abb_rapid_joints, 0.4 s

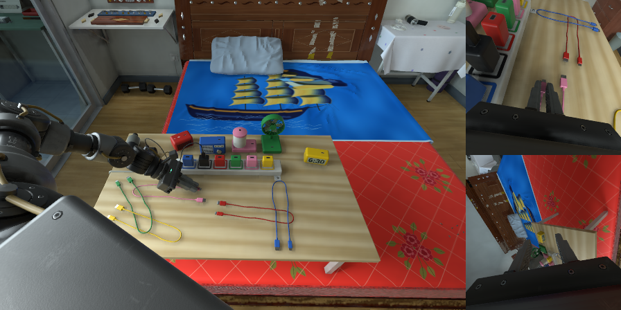R joints 57 70 -61 116 -40 -15 3, 573 -328 1007, 65 44 -62, -57 -27 -78, 47. L joints 51 71 -102 90 -7 27 45, 439 397 778, 33 -70 -63, -90 -43 0, 11. Torso joints 764. Base. Head 31 48. Camera 118 41 1459, 57 35 -74, 52 -86 0
T_ROB_R: MoveAbsJ [57.3,69.7,-61.1,116.3,-40.1,-14.6,3.2], vmax, fine, tool0;
T_ROB_R: g_MoveTo 47.3;
T_ROB_L: MoveAbsJ [51.1,71.2,-101.7,89.5,-6.6,27.5,45.2], vmax, fine, tool0;
T_ROB_L: g_MoveTo 11.0;
Set_torso [764.2];
Set_base [0.0,0.0,0.0];
Set_head [31.0,47.9];

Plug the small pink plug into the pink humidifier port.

T_ROB_R: MoveAbsJ [57.5,69.7,-61.1,116.3,-40.3,-14.5,3.3], vmax, fine, tool0;
T_ROB_L: MoveAbsJ [62.2,77.1,-101.7,100.0,-17.2,22.9,46.0], vmax, fine, tool0;
T_ROB_L: g_MoveTo 0.4;
Set_torso [762.9];
